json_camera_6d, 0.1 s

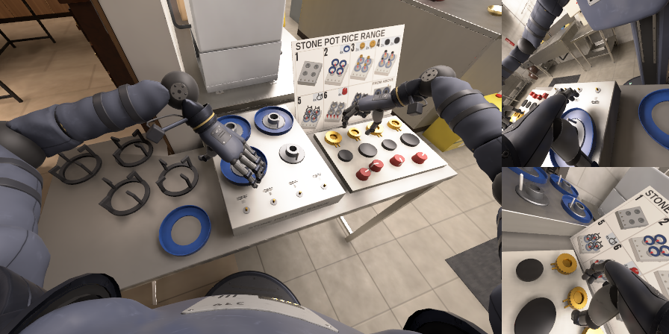R 367 -137 676, 0 58 81, -85 -43 31, 60, tips 15 10 124, 24 85 126, 6 85 125, -10 40 66, -21 39 60. L -60 16 511, -1 60 80, -88 -39 28, 96, tips 15 36 106, 21 -129 108, 3 -129 109, -13 -130 105, -30 -124 85. Base. Camera 525, 0 -58 -82
{"right": {"position": [0.367, -0.137, 0.676], "rotation": [-0.530, 0.689, -0.495, -0.848, -0.432, 0.306], "gripper": 0.060, "thumb": [0.015, 0.010, 0.124], "index": [0.024, 0.085, 0.126], "middle": [0.006, 0.085, 0.125], "ring": [-0.010, 0.040, 0.066], "little": [-0.021, 0.039, 0.060]}, "left": {"position": [-0.060, 0.016, 0.511], "rotation": [-0.483, 0.695, -0.533, -0.876, -0.390, 0.284], "gripper": 0.096, "thumb": [0.015, 0.036, 0.106], "index": [0.021, -0.129, 0.108], "middle": [0.003, -0.129, 0.109], "ring": [-0.013, -0.130, 0.105], "little": [-0.030, -0.124, 0.085]}, "base": [0.000, 0.000, 0.000]}

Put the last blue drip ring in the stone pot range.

{"right": {"position": [0.366, -0.137, 0.675], "rotation": [-0.530, 0.689, -0.494, -0.848, -0.432, 0.307], "gripper": 0.060, "thumb": [0.015, 0.010, 0.124], "index": [0.024, 0.085, 0.126], "middle": [0.006, 0.084, 0.125], "ring": [-0.010, 0.040, 0.066], "little": [-0.021, 0.038, 0.060]}, "left": {"position": [-0.097, 0.049, 0.493], "rotation": [-0.513, 0.681, -0.523, -0.858, -0.415, 0.302], "gripper": 0.096, "thumb": [0.015, 0.036, 0.107], "index": [0.021, -0.130, 0.107], "middle": [0.004, -0.129, 0.109], "ring": [-0.013, -0.130, 0.105], "little": [-0.030, -0.125, 0.084]}, "base": [0.000, 0.000, 0.000]}
